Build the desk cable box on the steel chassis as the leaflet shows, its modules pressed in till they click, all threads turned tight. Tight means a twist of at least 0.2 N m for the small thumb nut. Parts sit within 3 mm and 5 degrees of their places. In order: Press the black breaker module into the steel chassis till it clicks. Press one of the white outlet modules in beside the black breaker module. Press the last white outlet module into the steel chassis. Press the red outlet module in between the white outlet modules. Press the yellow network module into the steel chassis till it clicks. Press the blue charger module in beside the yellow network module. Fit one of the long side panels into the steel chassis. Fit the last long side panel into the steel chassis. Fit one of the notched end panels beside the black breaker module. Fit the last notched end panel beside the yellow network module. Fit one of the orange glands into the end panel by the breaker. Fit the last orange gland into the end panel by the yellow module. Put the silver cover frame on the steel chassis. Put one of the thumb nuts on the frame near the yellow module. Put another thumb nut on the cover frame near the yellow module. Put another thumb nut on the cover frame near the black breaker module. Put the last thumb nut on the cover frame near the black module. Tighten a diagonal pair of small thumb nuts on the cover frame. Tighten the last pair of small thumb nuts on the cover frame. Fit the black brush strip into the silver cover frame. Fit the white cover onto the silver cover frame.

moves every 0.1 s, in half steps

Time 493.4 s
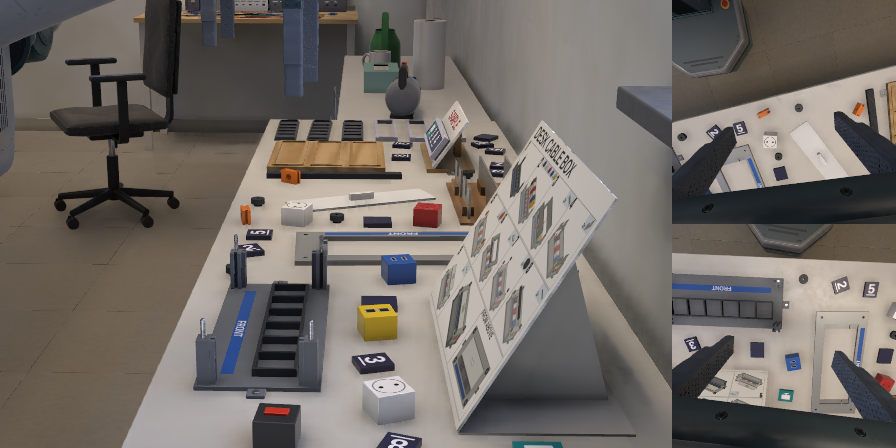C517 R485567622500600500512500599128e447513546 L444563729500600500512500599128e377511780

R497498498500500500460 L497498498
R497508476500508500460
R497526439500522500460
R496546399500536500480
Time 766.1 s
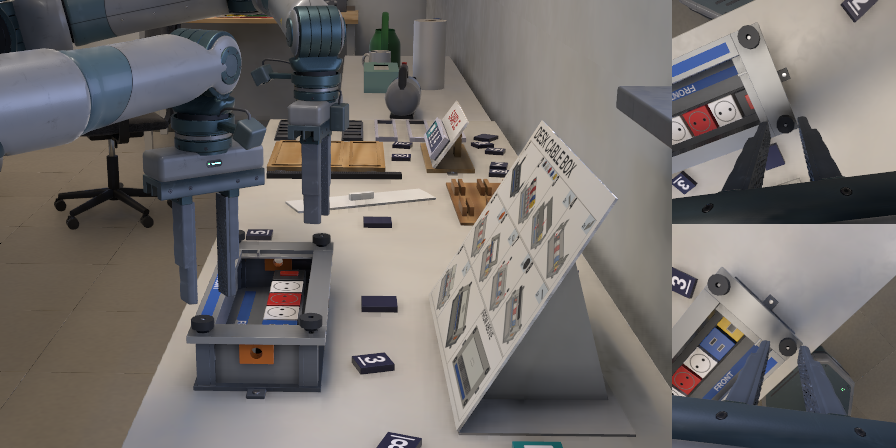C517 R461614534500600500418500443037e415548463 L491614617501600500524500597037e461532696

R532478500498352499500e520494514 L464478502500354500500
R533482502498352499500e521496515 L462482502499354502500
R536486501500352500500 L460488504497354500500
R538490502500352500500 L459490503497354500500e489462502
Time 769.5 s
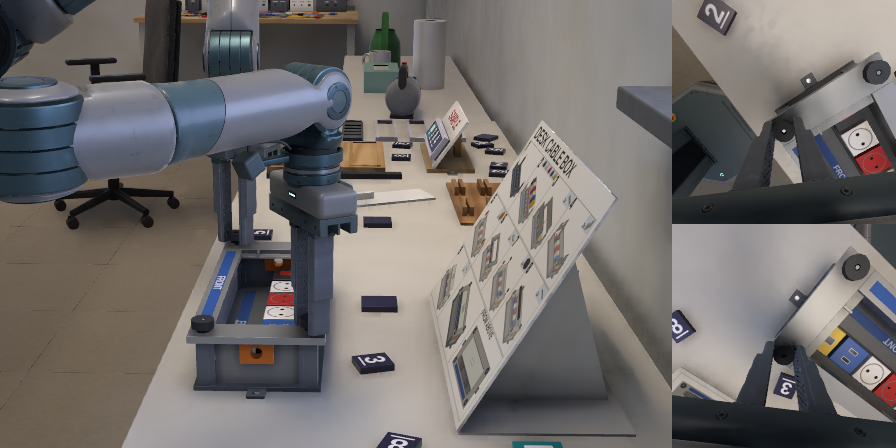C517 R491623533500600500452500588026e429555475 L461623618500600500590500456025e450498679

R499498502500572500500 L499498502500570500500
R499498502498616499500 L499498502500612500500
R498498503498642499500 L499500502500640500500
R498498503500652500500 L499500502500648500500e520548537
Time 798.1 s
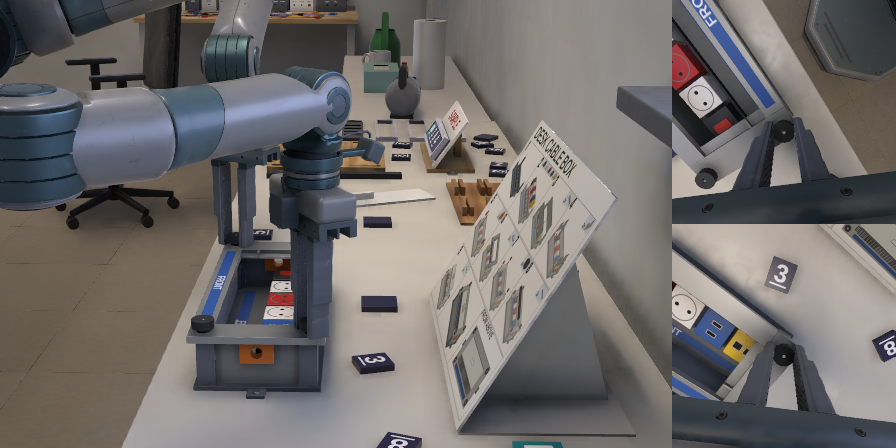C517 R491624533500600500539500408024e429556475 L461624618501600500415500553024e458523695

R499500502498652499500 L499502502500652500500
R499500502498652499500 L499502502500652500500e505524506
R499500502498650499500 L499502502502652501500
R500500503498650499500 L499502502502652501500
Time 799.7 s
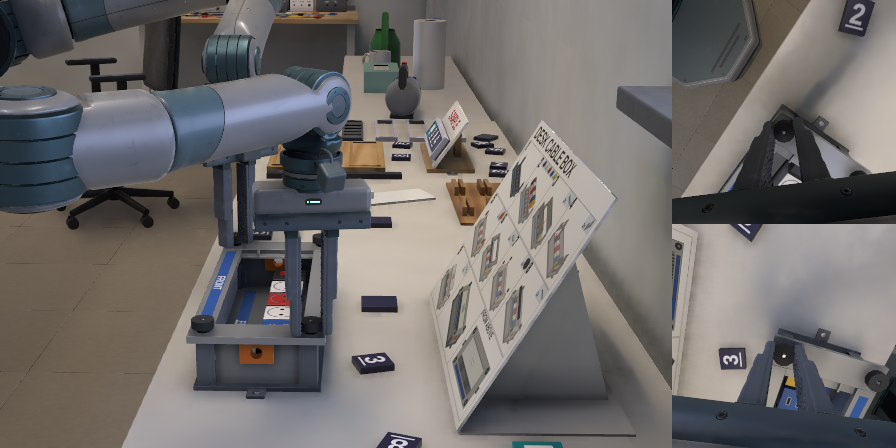C517 R491624533500600500400500493024e429557475 L461624618500600500578500563024e459530698

R500500503498582499500 L499502502500582500500
R499500502500550500500 L499502502500550500500
hold
hold
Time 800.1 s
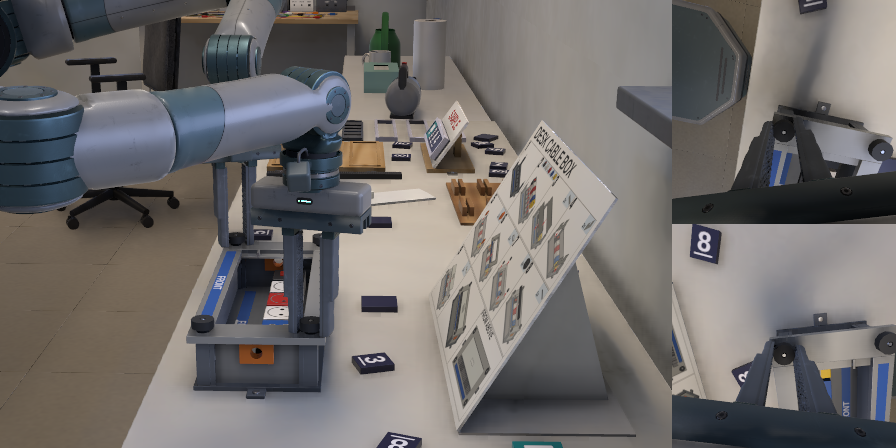C517 R491624534500600500404500528026e429557475 L461624618500600500594500533026e460530698

hold
hold
R499500502500502500511 L499502502500502500511
hold
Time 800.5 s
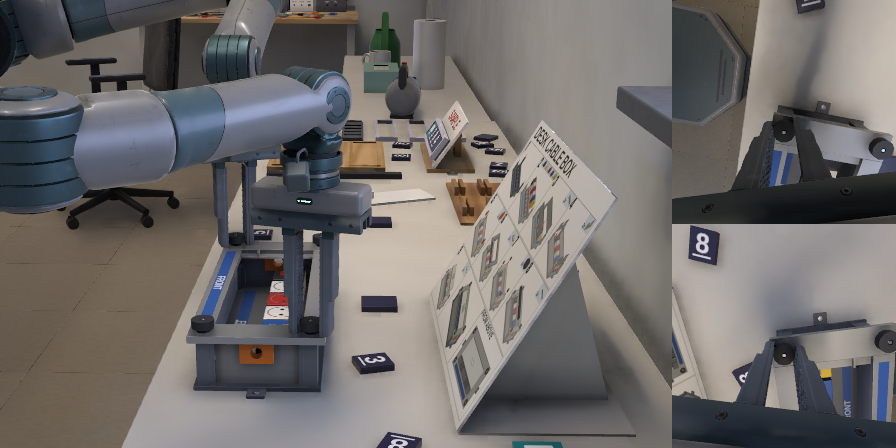C517 R491624534500600500404500529026e429557475 L461624618500600500595500532030e460530698

hold
hold
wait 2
R500480500 L497482500
R496458499500496500500 L498460506501496498500
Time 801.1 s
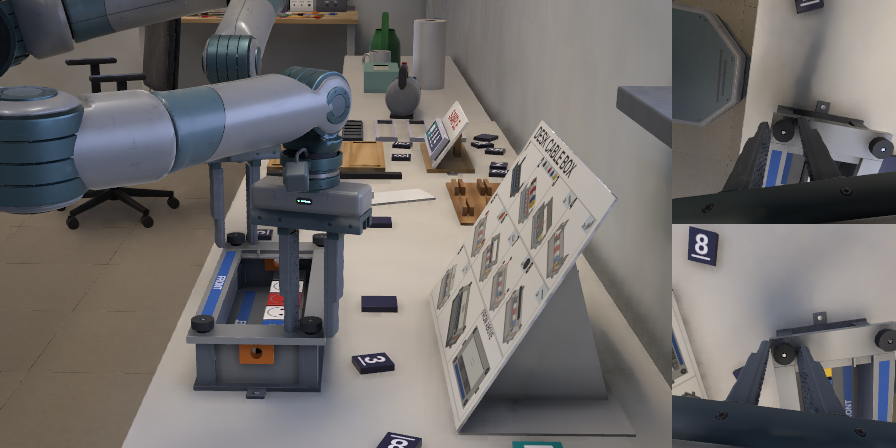C517 R491624533500600500405500530037e429557475 L461624618500600500595500531037e460530698

R478426497500482500500 L506432526500470497500e479454529
R449406493498466499500 L512420555501442496500e468444556
R413410487498454499500 L520438588498418496500e457452585
R385428482500448500533 L529466614498408496507
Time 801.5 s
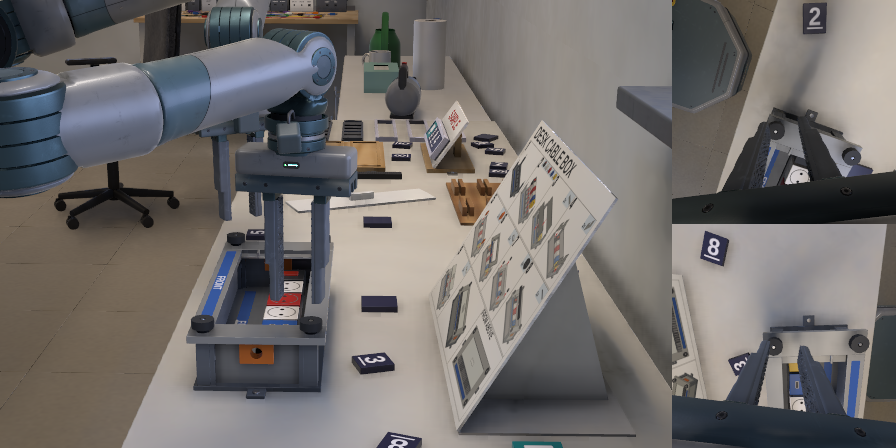C517 R487614532500600500402500520037e426552472 L462615622502600500588498547037e455522705

R367450476500444500500 L535492630498404496500
R359462473500444503500 L536506636496404495500
R361468474500446503500 L537510637496404495500e441512613
R371472477500450503500 L536512639496404495500e437514610
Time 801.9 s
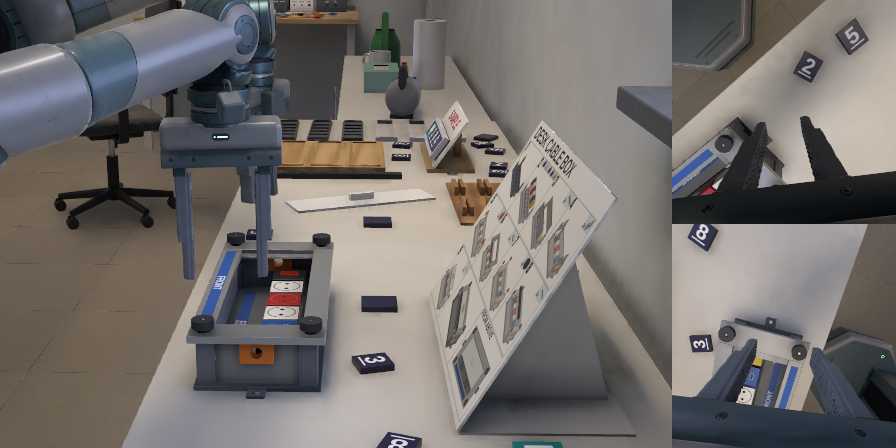C517 R467605529501600500401501490070e413550462 L468613642504600500553498585044e447523725

R391476484499458502500 L536512639496404495500e435516601
R414482486499466502500 L536512639496404495500e432522599
R444490492 L538512640496404495500e432520589
L538512640493404495500
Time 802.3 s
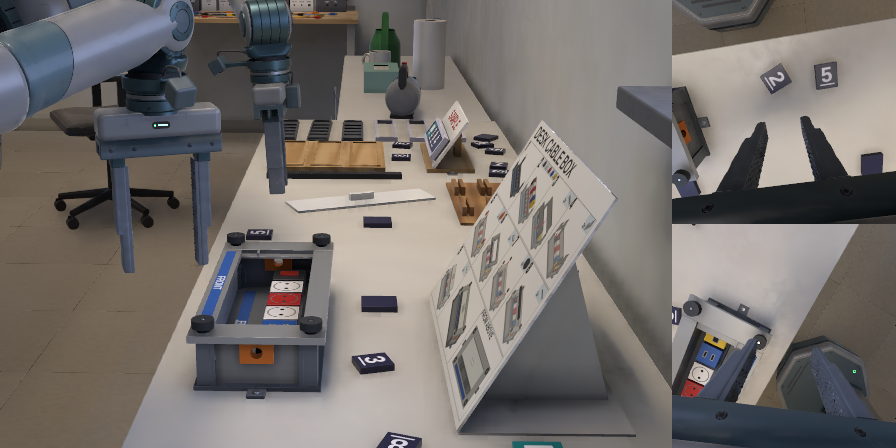C517 R450602526501600500406501467070e403549456 L475615666507600500496500600044e436525741

R487498501500496503500 L536512639493404495500
R494498501 L536512639492404494500
L536512639492404494500e432526564
L536512639492404494500
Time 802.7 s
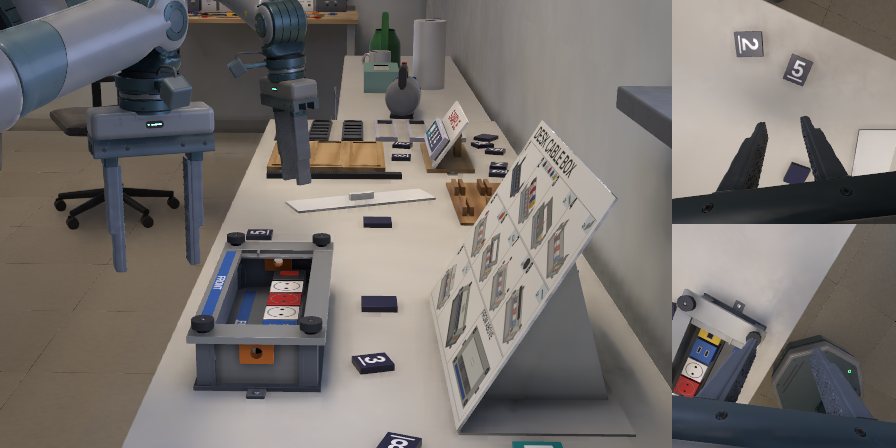C517 R448602526500600500406500465070e402549456 L481618688509600499446506584044e424530754

L537512637492404494500
L537512637491404496500
L537512637491404496500
L536512639489404495500e454524533
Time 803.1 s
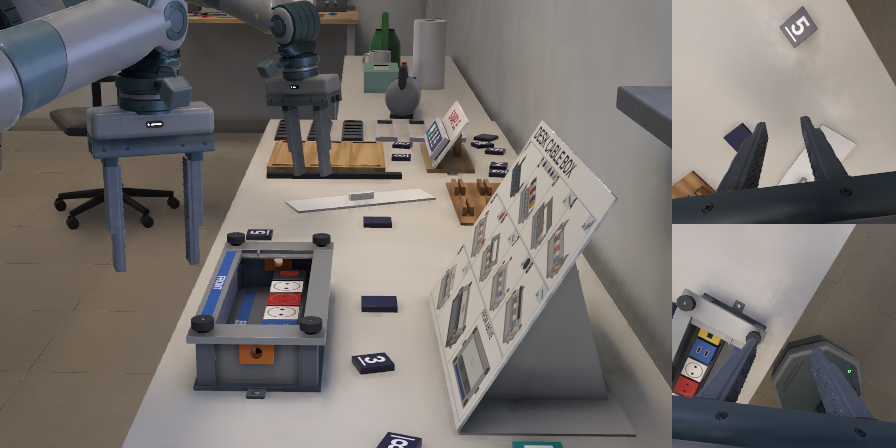C517 R448602526500600500406500465070e402549456 L487620710512599499411511544044e414534762

L536512639489404495500e461518527
L536512639487404493500
L537510637487406493500
L537512637487406493500
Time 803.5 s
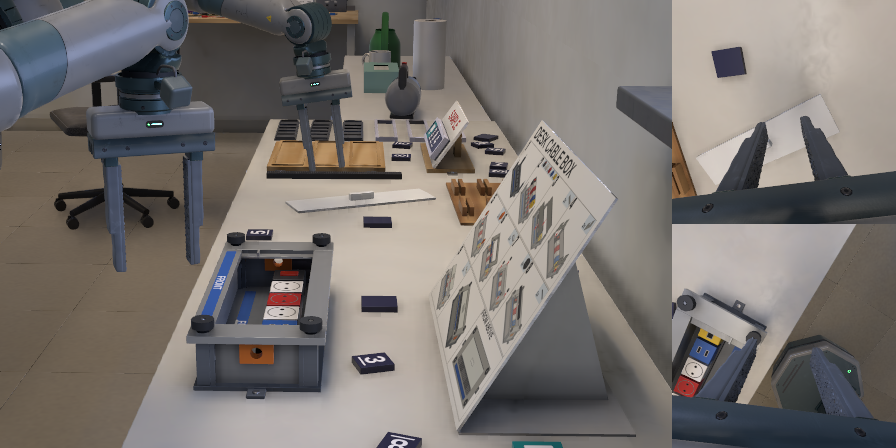C517 R448602526500600500406500465070e402549456 L494622732514599499401514492044e408538766

L537510637487406493500
L537510637486404495500
L536510636485404494500e506510499
L537510637485404494500
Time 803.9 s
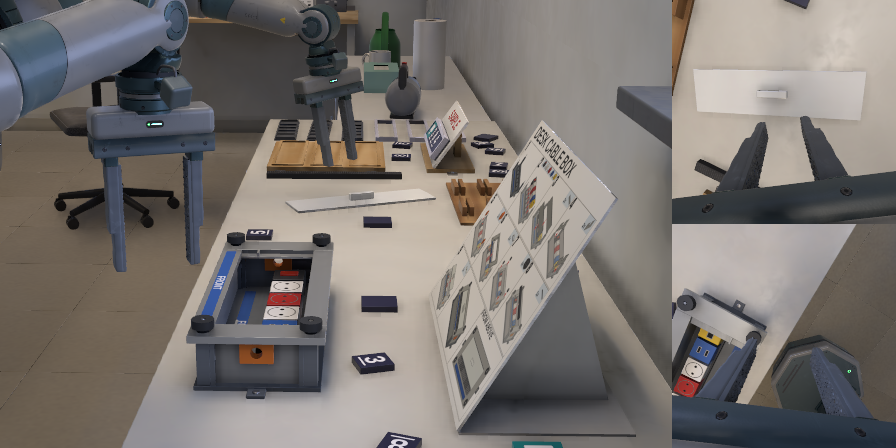C517 R448602526500600500406500465070e402549456 L500624753517599499419513443044e406541768

L537510637485406494500
L537510637485406494500
L537510634485406494500
L536510629485410494500
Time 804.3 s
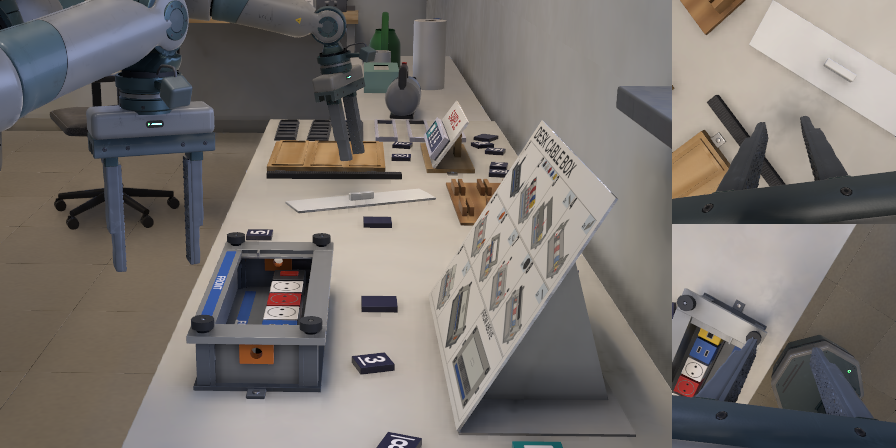C517 R448602526500600500406500465070e402549456 L506626775519598499459507409044e410543766

L531508611486422495500
L524504586489438495500
L517502556493460495500
L510498531497476498500
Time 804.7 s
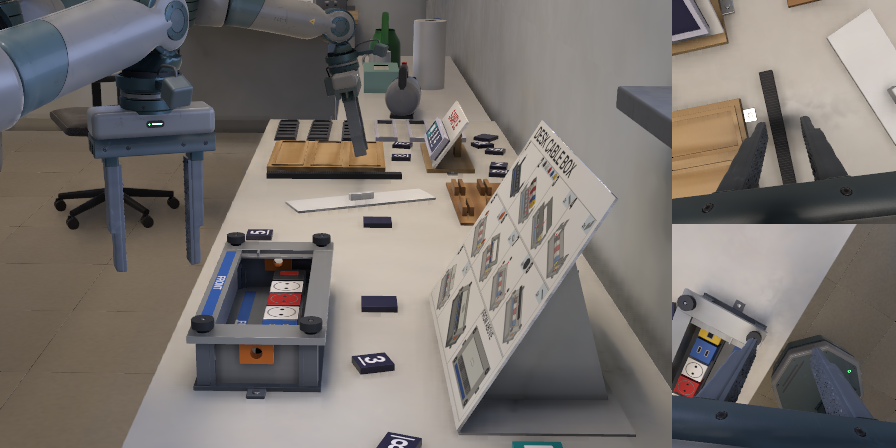C517 R448602526500600500406500465070e402549456 L510628791521598499496500400044e417547762

hold
L502496504501496498500
hold
hold
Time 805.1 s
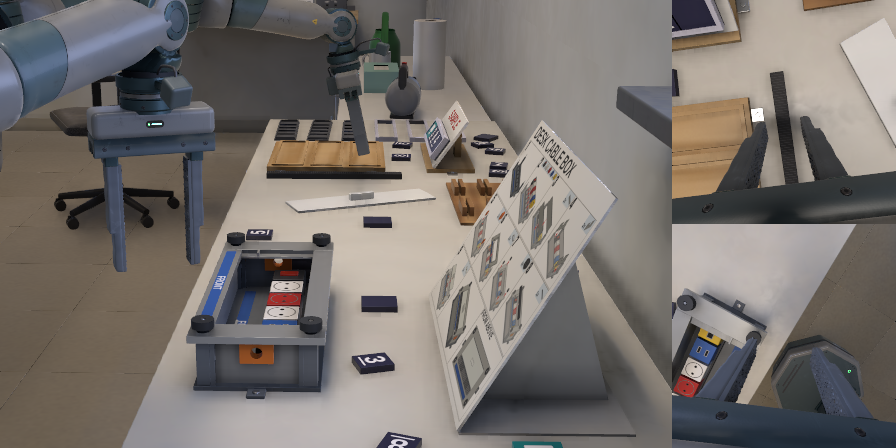C517 R448602526500600500406500465070e402549456 L511628793522598500500500400044e418548761

hold
L497498498
hold
R498500496
hold
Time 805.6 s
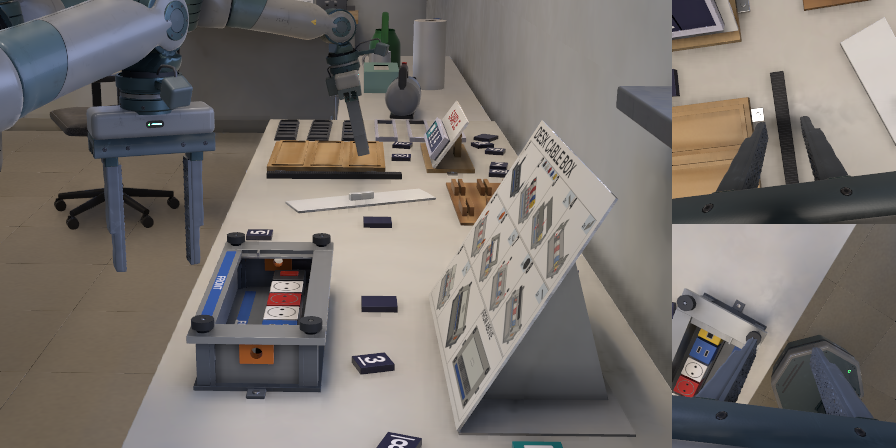C517 R448602526500600500406500465070e402549456 L511628793522597500500500400044e418548761

hold
hold
hold
L474506499
L448514500
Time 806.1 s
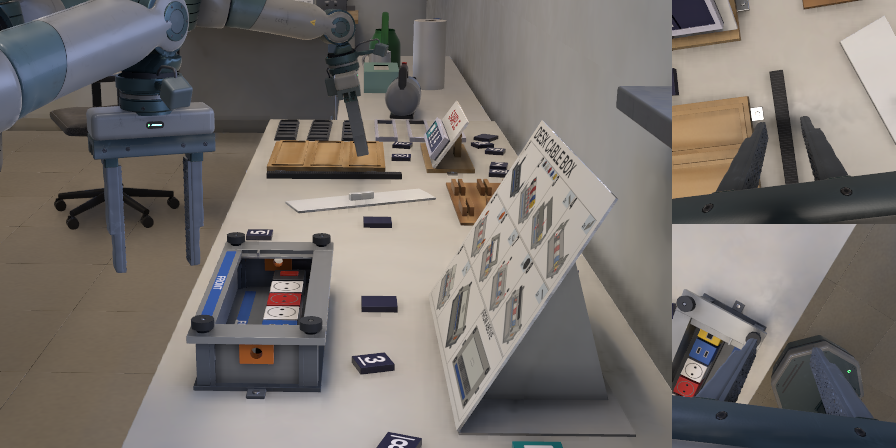C517 R448602525500600500406500465070e402549456 L510628793522598500500500400044e417547762

L420524502499500502500
L412530503e414502544
L426540501e438506532
L450546498
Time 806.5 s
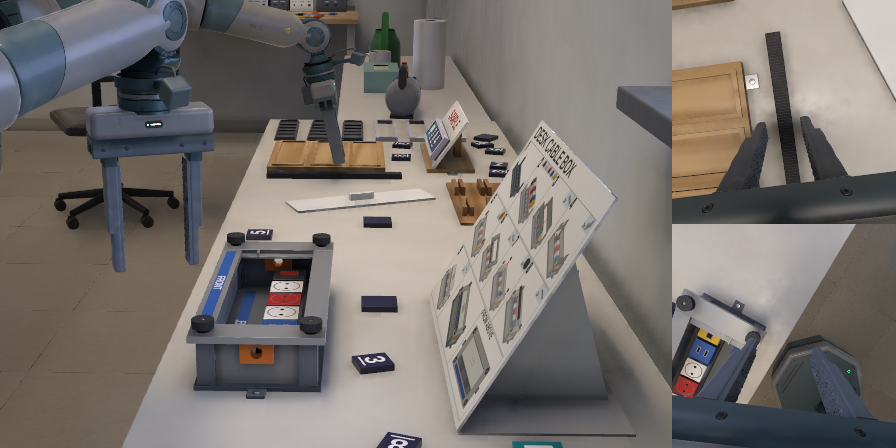C517 R448602526500600500406500465070e402549456 L498634794522598500500500400044e404548769

L472544497
L487534498
L494520498
hold
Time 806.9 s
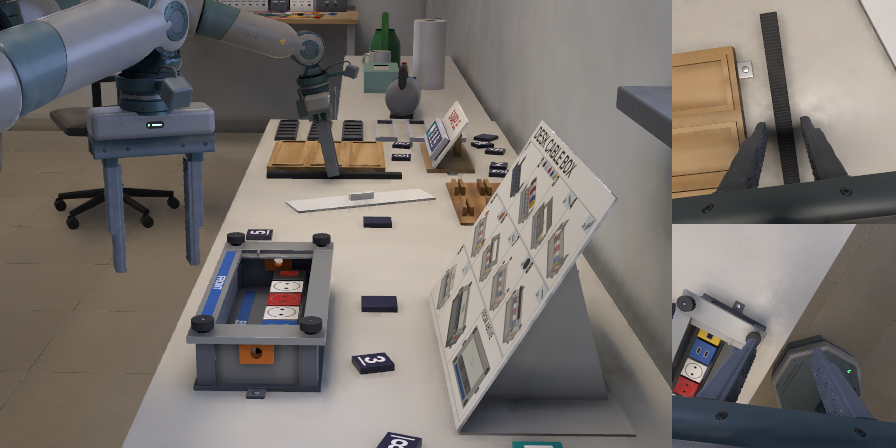C517 R448602526500600500406500465070e402549456 L495640794521598500500500400044e402549770

hold
hold
L498498499500502500460
L498498499500500500460
L498498499500500500468
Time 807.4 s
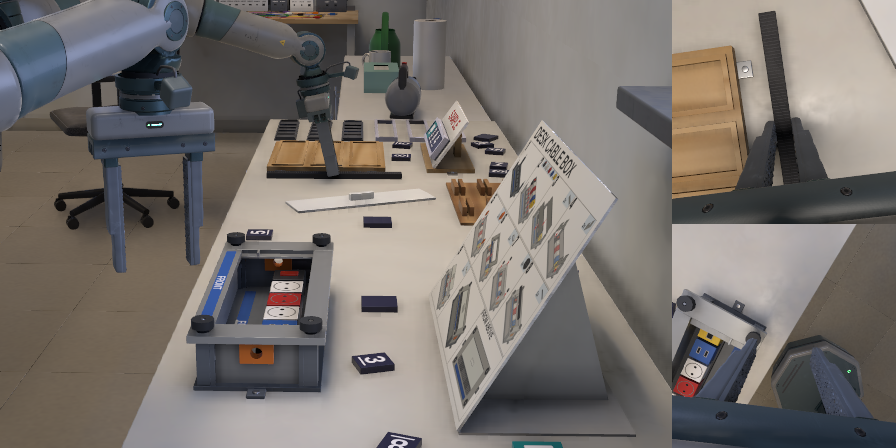C517 R448602526500600500406500465070e402549456 L495640794521598500500500400021e402550770

hold
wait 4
L499496494
hold
hold
